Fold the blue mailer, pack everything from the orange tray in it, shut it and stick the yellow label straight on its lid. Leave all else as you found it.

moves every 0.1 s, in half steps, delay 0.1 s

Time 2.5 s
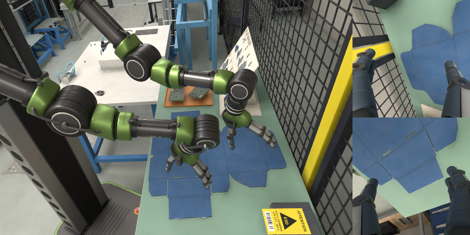C540 R491673379500600500589500454126t500425646i512574647m488574647e423592374 L547662400542588478422548540126t500575645i512426647m488426647e459599445

R496498499 L497498500
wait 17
R498496496500502500500t500501500i500499500m500499500 L497496500500498500500t500499500i500501500m500501500
R504490481498514496500t500509500i500491500m500491500 L499490502496484499500t500491500i500509500m500509500
R513482462496528495500t500512500i500488500m500488500 L503484502492470501500t500488500i500512500m500512500
R518476446493540492500t500511499i500489499m500489499 L504480505488458503500t500489500i500511500m500511500
R520472440493546492500t500510499i500490499m500490499 L504478505486454505500t500489500i500511500m500511500
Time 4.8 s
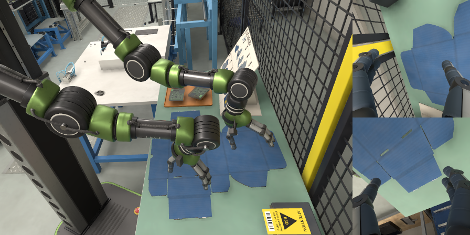C540 R492672377501600499586499449115t500433646i512565647m488565647e423593372 L547661400544587479420549534116t500567646i512435647m488435647e459600445

R517472436496548492500t500511500i500489500m500489500 L501476506486452505500t500489500i500511500m500511500
R515470436496548492500t500512500i500488500m500488500 L497476508487452508500t500489500i500511500m500511500
R512470437496548495500t500512500i500488499m500488499 L496476509487452508500t500489500i500511500m500511500
R509468437496548495500t500512495i500488494m500488494 L493476510487452511500t500489496i500511495m500511495
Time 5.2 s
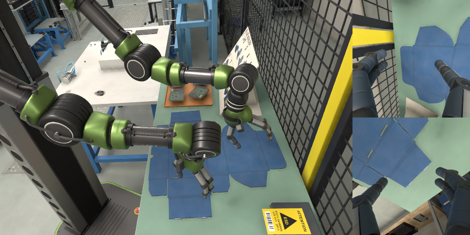C540 R495668367504600495570494429087t500447646i512551647m488551647e420594367 L548658401546587484413548509088t500553646i512448647m488448647e459600446

R506466438498548496500t500512489i500487488m500487488 L491478508486452512500t500489492i500511491m500511491
R505466436499548494500t500512486i500490488m500490488 L488476509488452513500t500487485i500513485m500513485
R501464438501548496500t500507499i500496500m500496500 L487476508487452515500t500494497i500502500m500502500
R498464439502548497500t500501497i500499497m500499497 L484476508488452516500t500489497i500507499m500507499
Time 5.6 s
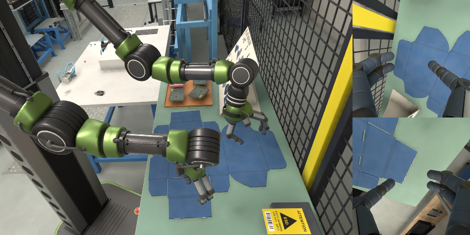C540 R497663357505600493549491413054t500463636i512534636m488534636e418596363 L547655403544589490411542482057t500538638i512464638m488464638e459601448

R494462441502548497500t500504498i500497498m500497498 L481476506487454518500t500498497i500501499m500501499
R491462441504548498500t500514493i500490495m500490495 L478476506489454519500t500491495i500508495m500508495
R488460442504548498500t500501498i500501500m500501500 L476474505489456522500t500486493i500512494m500512494
R486460445506548499500t500505497i500496498m500496498 L474474505488456523500t500503499i500497499m500497499
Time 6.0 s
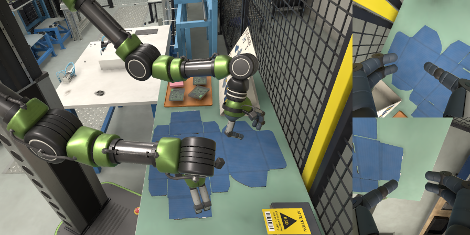C540 R497657348505600493525492403043t500471632i512530633m488530633e415598358 L545651404537593495416532457044t500530633i512469635m488469635e459601449

R485458447508548499500t500493498i500504497m500504497 L470472503489456524500t500508498i500495497m500495497
R482458447508548499500 L468472503488458526500
R480456450510546500500i500503499m500503499 L463470503490458527500
R478456452510546500500t500498500 L462468502489460529500
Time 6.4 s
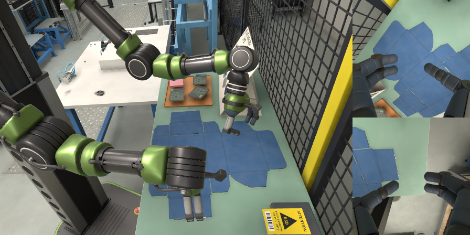C540 R495651339503600495498496400045t500469629i512531631m488531631e411600354 L540647404526597497425518436046t500532630i512469632m488469632e459602450

R476454452513546499500 L460466500490460530500
R473452455513546499500 L458466499491462533500
R472450457516546499500 L457464498492462534500
R471452461514544501500 L457462498492466534500
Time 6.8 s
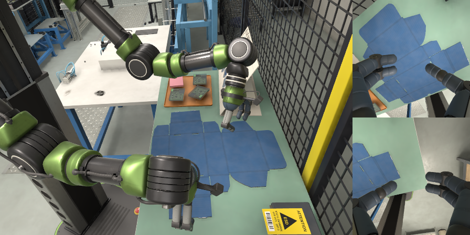C540 R492644332503600501473502404048t500467629i512532631m488532631e407602350 L534643404511599496440503420048t500533629i512468631m488468631e459602452

R477464473512532501500 L466472499494474525500
L480482500
hold
hold
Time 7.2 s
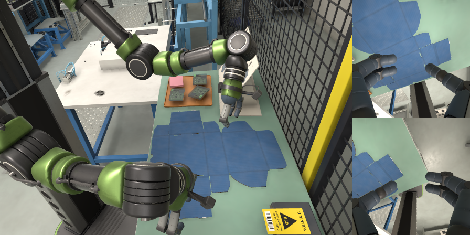C540 R488638327504600507455508411048t500467629i512532631m488532631e404604347 L528638404497600493454492412048t500533629i512468631m488468631e459603453

hold
hold
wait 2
R496498499 L496498502
L494496501
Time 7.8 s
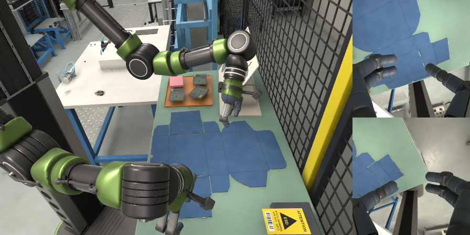C540 R488638327504600507454508411048t500467629i512532631m488532631e404604347 L528638404496600492454491411048t500533629i512468631m488468631e459603453

hold
R496498502
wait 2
R497498500
hold
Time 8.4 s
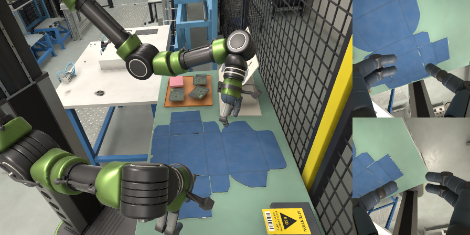C540 R488638327504600507454508411048t500467629i512532631m488532631e404604347 L528637404496600492454491411048t500533629i512468631m488468631e459603453

B500499504
B500496514
B500493529
B500489544
B500486557
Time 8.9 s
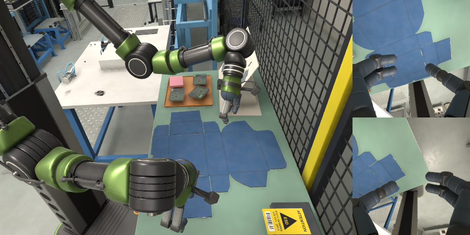C540 R491638331503600508458508410048t500467629i512532631m488532631e406604348 L528638410496600492458491410048t500533629i512468631m488468631e457603456

B500483566
B500482571
R497498500 L497498500 B500482572
B501482570
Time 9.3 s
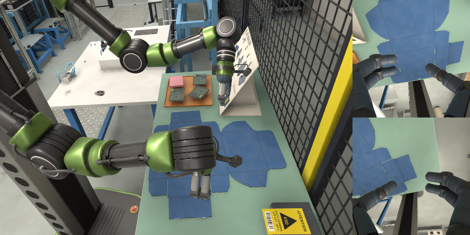C540 R505638351502600508476508403048t500467629i512532631m488532631e419604352 L527637435498600492476491403048t500533629i512468631m488468631e449603467

B501484564
B500486554
B500490542
B500493527
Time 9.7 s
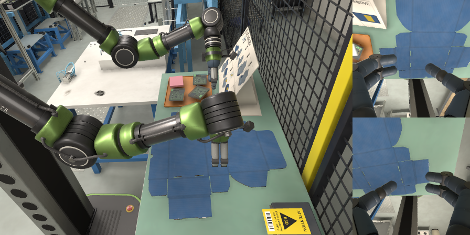C540 R516638373500600508494508400048t500467629i512532631m488532631e430604358 L521638461499600491494491401048t500533629i512468631m488468631e438603477

B500497512
hold
hold
hold
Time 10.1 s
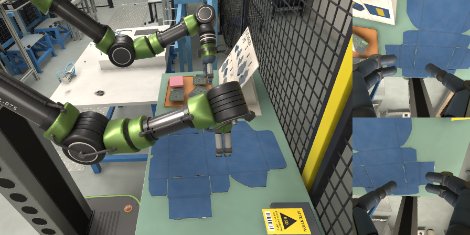C540 R518638380500600508499508400048t500467629i512532631m488532631e433604360 L519637467500600491499491400048t500533629i512468631m488468631e435603480

R497508500e504506501 L497508500e504506501
R497522500e504522501 L497522500e504522501
R497542500e504540501 L497542500e504540501
R498560499e503552500 L498560499e503552500
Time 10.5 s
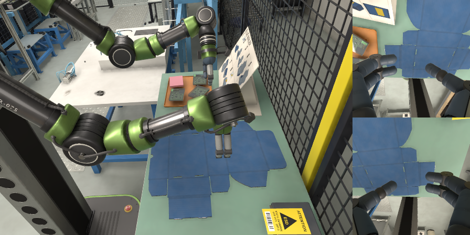C540 R518640380500600508499508400048t500467629i512532631m488532631e433605360 L519640467500600491499491400048t500533629i512468631m488468631e435604480

R498568499e503556500 L498568499e503556500
R498566499e503556500 L498566499e503556500
R497560500e503556500 L497560500e503556500
R497558500e503556500 L497558500e503556500
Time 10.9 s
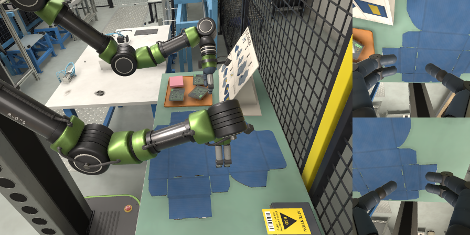C540 R518650379500600508499508400048t500467629i512532631m488532631e433614360 L519650467500600491499491400048t500533629i512468631m488468631e435613480

R497552500e504554501 L497552500e504556501
R497540500e507550500 L497540500e507550500
hold
L498508499
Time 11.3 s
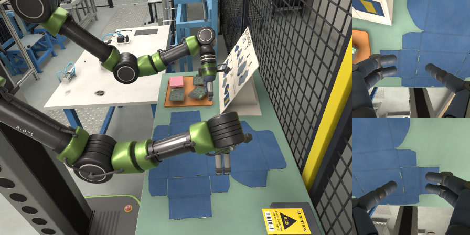C540 R518658380500600508499508400048t500467629i512532631m488532631e433623360 L519658467500600491499491400048t500533629i512468631m488468631e435622480

hold
hold
hold
hold
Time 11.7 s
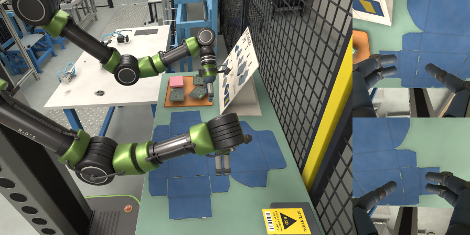C540 R518659380500600508499508400048t500467629i512532631m488532631e433625360 L519659467500600491499491400048t500533629i512468631m488468631e435624480

R502538501 L498538503503500500500
R504576505 L499576504506498499500
R505610506 L500610507508498499500
R506620509500498500500 L501620508510498500500
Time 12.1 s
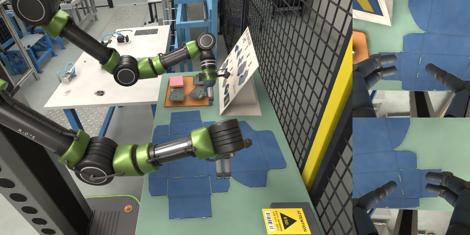C540 R518665380500600508499508400048t500467629i512532631m488532631e433625360 L519665467500600493499493400048t500533629i512468631m488468631e434625479

R504618508 L500618507
R502610507 L498612506508500499500
R501602506 L496604502
R499594504 L496596499
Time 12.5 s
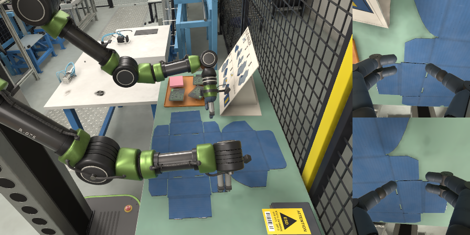C540 R519682381499600508500508400048t500467629i512532631m488532631e433625361 L519682469499600497500497400048t500533629i512468631m488468631e433626479

R496578505 L498578496
R498558506 L498560493
R497536510 L498536489
R497518515 L496518485
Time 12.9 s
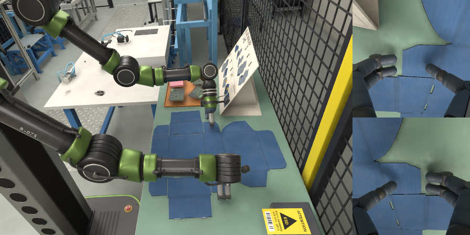C540 R520696382499600508500508400048t500467629i512532631m488532631e435624361 L519697468500600498500498400048t500533629i512468631m488468631e434625478

R497506518 L497508483t500501501
R496502519 L497504480
R497486518504500501500 L497488483494500501500t500504503
R498470513508500499500 L497470488489500502500t500506503
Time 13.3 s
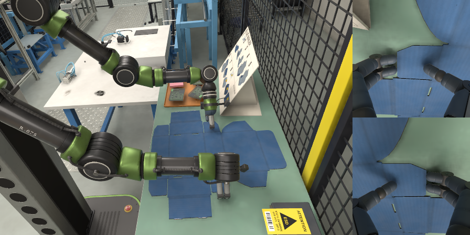C540 R519697385500600508500508400049t500467629i512533631m488533631e435623362 L519697466500600498500498400045t500529628i512468631m488468631e435624478

R498454513513500499500 L497454488483500500500
R497444515513500499500 L498442486480500500500t500501500
R495442521514500501500i500497499m500497499 L495440479478500499500t500499499i500503499m500503499
R496446529514500501500i500496499m500496499 L497444470477500501500i500504499m500504499
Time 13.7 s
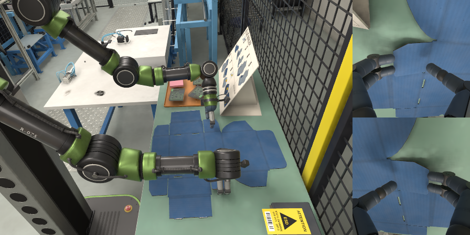C540 R520691386500599513500513401051t500467629i512535632m488535632e434625362 L519691464500599490500490401053t500534630i512465631m488465631e433625478

R498456550514500498500i500495498m500495498 L498454449480500497500i500505499m500505499
R500466574514498495500i500494498m500494498 L500466426482500497500i500506499m500506499
R499476596518498493500i500492498m500492498 L500476403482502494500i500508498m500508498
R498488608520498493500i500490499m500489499 L499488390479502492500i500511499m500511499
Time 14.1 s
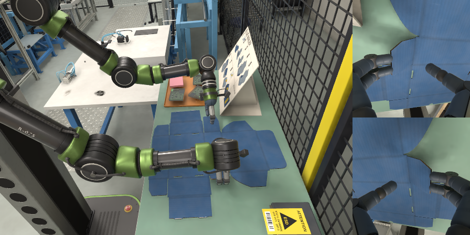C540 R520682393502598519500519402054t500467629i512538629m488538629e433625363 L519682458502598481501481402055t500533629i512461630m488461630e433626478

R498510600531498495500i500490501m500490502 L500510396468504493500i500511500m500512501
R498524583540498497500i500497504 L499524414459502495500i500505503
R498528563546498494500i500503505m500503506 L499528434452502494500i500498504m500498505
R497518555550496492500i500505502m500503504 L496518445450502493500i500496502m500497503
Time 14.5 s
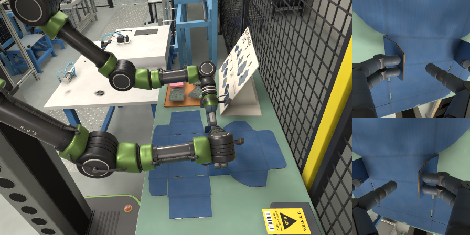C540 R520683409504594534502534406043t500467629i512527630m488526629e432626367 L520683442505594466498466406043t500533629i512474629m488474629e431627475

R491520546550496492500i500505501m500503503 L490520453450504493500i500495501m500497503
R490528537548496496500i500504500m500503502 L491528461454502496500m500496502
R494526525534498498500m500503501 L496524475465502497500i500497500
R499514512518500499500m500503500 L499514487481500499500m500497500
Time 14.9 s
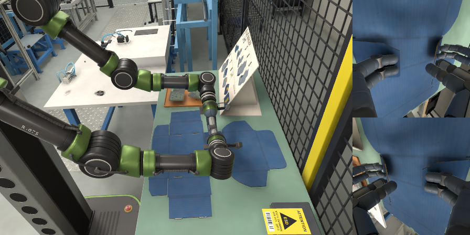C540 R519686416506582557506557418047t500467629i512531631m488530632e434625366 L519686434507582443495443418047t500533629i512469631m488470632e433626476

R499494494496502499500 L499492504503500500500
R499474482479502502500m500502499 L499474519522498501500m500498499
R495462469466502502500m500502499 L496462529533496502500m500498499
R496458465463504503500 L495458536538496503500
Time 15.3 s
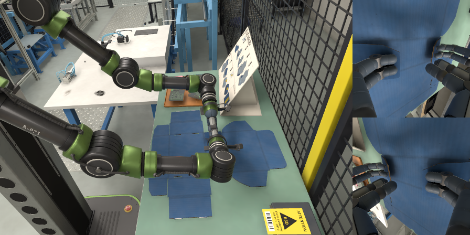C540 R520686416506583556505556417048t500467629i512532631m488532632e434624365 L520686435507582444495444417048t500533629i512468630m488468631e434625476

R497458460460504503500m500501499 L499458539539496504500
R500458460460504503500 L500458540541498505500
R501448461459502505500m500499499 L500448537541498505500
R501442466462502504500m500499500 L501440533538498506500m500501500
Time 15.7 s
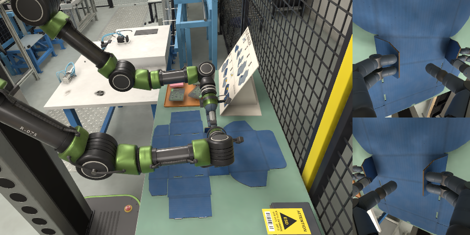C540 R520679409506593537503537407049t500467629i512532631m488533631e431627366 L520679441506593463498463407049t500533629i512468630m488467631e430628475

R499450474472502504500 L498450523528498503500
hold
hold
hold
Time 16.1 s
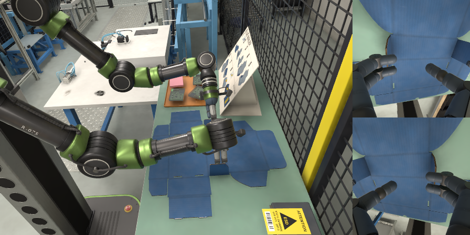C540 R520673405504597523501523403048t500467629i512532631m488532631e431626367 L520673445504597477499477403049t500533629i512468630m488468631e431628474

hold
hold
hold
R497498500
hold
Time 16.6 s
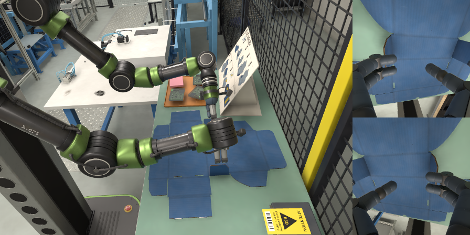C540 R520673405504597523501523403048t500467629i512532631m488532631e431626367 L520672445504597477499477403049t500533629i512468630m488468631e431628474

R498498503
hold
hold
hold
hold
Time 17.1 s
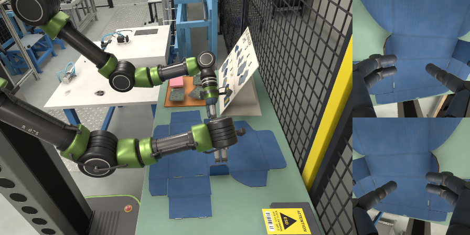C540 R520673405504597523501523403048t500467629i512532631m488532631e431626368 L520673445504597477499477403049t500533629i512468630m488468631e431628474

R456500482497500498500 L457500515503500500500
R413502466494500498500 L415502531507500498500
R378504453491500496500 L378504547510500497500
R363502446490500497500 L362502552510500497500
R360504447490500497500 L361502554510500497500
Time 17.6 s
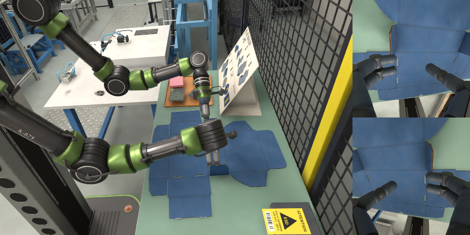C540 R513673403505598521501521402048t500467629i512532631m488532631e422633366 L513673448505598479499479402049t500533629i512468630m488468631e421634475

R362506445490502497500 L361504554511500498500
R363506446490502497500 L364506554511500498500
R364506445488500499500 L362508555511498498500
R362510445490500500500 L362510555510498500500
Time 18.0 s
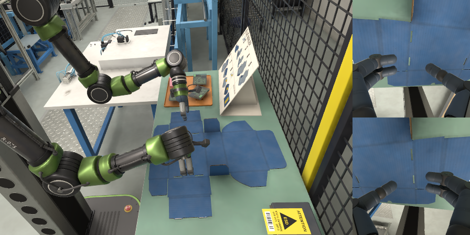C540 R489674393508599515501515401048t500467629i512532631m488532631e401642363 L489674458508599485499485401049t500533629i512468630m488468631e401642475

R368520447490500503500 L366520553510500503500
R390550456493500510500 L391548544507500510500
R422580467495500516500 L422580532505500516500
R456602482497500515500 L455602517503500517500
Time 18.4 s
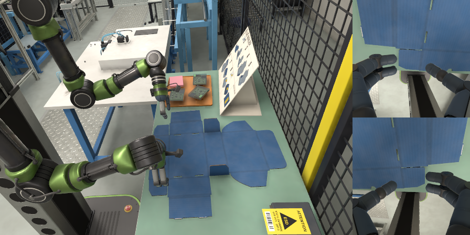C540 R468677385507599510501510400048t500467629i512532631m488532631e381645362 L468677467507599490500490401049t500533629i512468630m488468631e382645474

R480606493497500510500 L478606506
R490590500 L490590500
R495566504 L494568495
R496538509500500500500 L496540489
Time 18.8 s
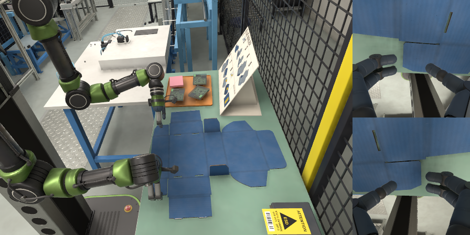C540 R463693383500600508500508400048t500467629i512532631m488532631e377646362 L463693469500600491500491400049t500533629i512468630m488468631e378646473

R497518515 L496518485
R497506518 L499506482
R499502519 L497500480
R498486516504500498500 L497486483497500498500
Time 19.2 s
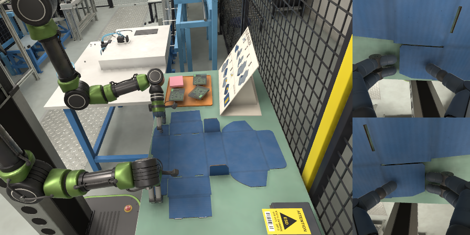C540 R463697384500600508500508400049t500467629i512533630m488533630e376645362 L462697467500600491500491400049t500533629i512468630m488467630e378645473

R498470513508500496500 L498468486492500497500
R498454513512500494500m500498500 L499454487488500493500m500502500
R497446515513500492500i500497500m500496500 L498446486486500492500
R497444520514500491500i500495499 L495446479486502492500i500504499m500505499
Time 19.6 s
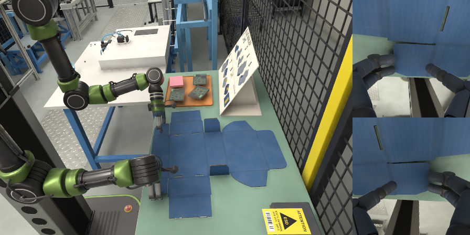C540 R463694386501599511500511401052t500467629i512535631m488535631e375646362 L463694465501599489500489401051t500533629i512465631m488465631e377646473

R496448529514498491500m500494499 L495448469486502489500i500505499
R494456552515498483500i500493498m500493498 L495458446486502482500i500506499m500507499
R493466577515498473500m500492498 L493466422486502472500i500507499m500508499
R490476597518498466500i500490498m500489499 L492476402483502465500m500510499
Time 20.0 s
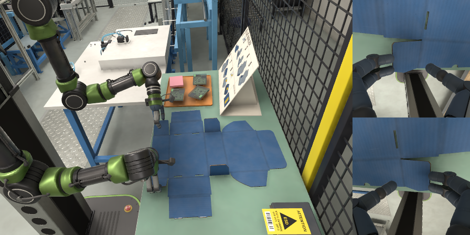C540 R463686390507598517501517401054t500467629i512537632m488538631e373645362 L462685462507598482499482402054t500533629i512463631m488462631e375645472

R490488607523496465500i500486498m500485500 L492488392478504466500i500513498m500515500
R491510600533492469500i500486499m500484502 L492510400467508471500i500514499m500516502
R491526583541490475500i500493500m500492505 L492526417459510475500i500507501m500509506
R494522565546488474500i500501502m500501506 L496524435453512473500i500499502m500500506
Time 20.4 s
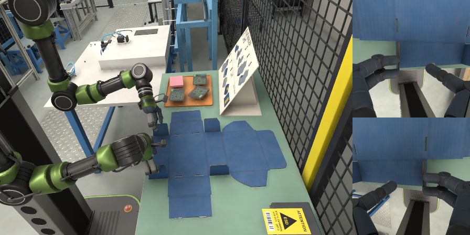C540 R462680404524594525507524403042t500467629i512527628m488525626e366645361 L461680447523594475492476403042t500533629i512473629m488475626e365645472

R491516553548486476500i500505502m500502504 L492516447452514474500i500495501m500498503
R488528546547484480500i500506502m500503503 L489528454453516480500i500494501m500497502
R492534538545484486500m500504501 L490534460455516487500m500496501
R495530526533488492500i500503500m500504500 L496530472467512491500m500496500
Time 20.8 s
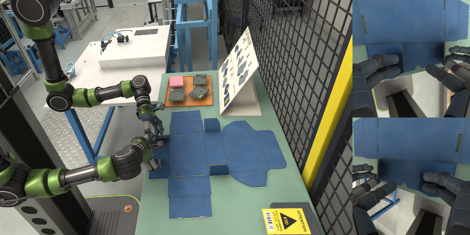C540 R461684415532581549519545413044t500467629i512529631m488527632e361645360 L461684437532581451481455413045t500533629i512470630m488473632e361645471

R499514512518494496500m500504500 L499514487484506495500m500496500
R501492496497502500500m500503500 L501492506504498501500m500497500
R500474480479508505500m500503499 L500474520521492505500m500497500
R501462468468512509500 L500462530530488510500
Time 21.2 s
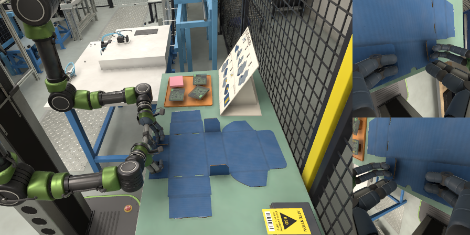C540 R461687418532573560524555420048t500467629i512532631m488531632e362645361 L461687434532573439476445420048t500533629i512468631m488469632e362645471

R502458464463514513500 L501460536536486512500m500498499
R504458461462514514500 L503458540537484515500
R507458460463514517500 L506456539537484517500
R506448462463514517500m500499500 L505448536539486518500
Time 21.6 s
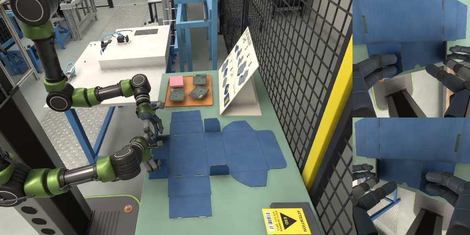C540 R461682412531584544516541410049t500467629i512532631m488533631e362645360 L461682439531584456484459410049t500533629i512468631m488467631e361644471

R505440466465512517500 L503442532536488519500m500501500
R502452477473510513500 L502452524526492512500
L499470514514496508500
hold
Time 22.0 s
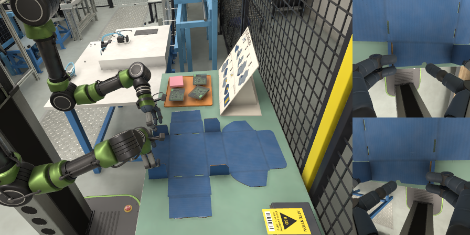C540 R462674407525593525507525403049t500467629i512532631m488532631e367645361 L462674445525593475494475403049t500533629i512468631m488467631e365645472

hold
L498498499
R498498499
hold
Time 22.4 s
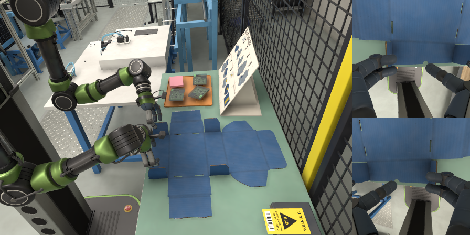C540 R462673406524595522505522403048t500467629i512532631m488532631e368645361 L462672446524594477495478403048t500533629i512468631m488468631e366645472

R497500498500500497500t500506500i500494500m500494500 L510498503502500501500t500494500i500506500m500506500
R489504492495502486500t500507500i500495500m500495500 L547494514506500505500t500493500i500505500m500505500
R482508484491504476500t500507498i500495499m500495499 L583492526510498507500t500493498i500505499m500505499
R474510478487506468500t500503500i500496500m500496500 L611488535513498509500t500496500i500504500m500504500
